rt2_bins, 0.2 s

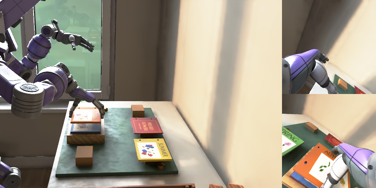R 452 -194 98, 3 0 -100, 99 -15 3, 96, tips 15 -20 119, 21 113 119, 4 112 122, -12 111 120. L 504 267 309, 39 -80 -45, -90 -44 0, 96, tips 15 12 123, 21 -106 124, 4 -106 125, -13 -107 122. Base. Camera 262 -1482 625, 30 90 -31, 95 -30 5

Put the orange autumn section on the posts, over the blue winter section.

0 127 128 122 128 128 128 0 128 129 128 128 128 128 128 128 128 128 128 128 128 128 128 128 128 128 0 128 128 128 128 128 128 128 128 128 128 128 128 128 128 128
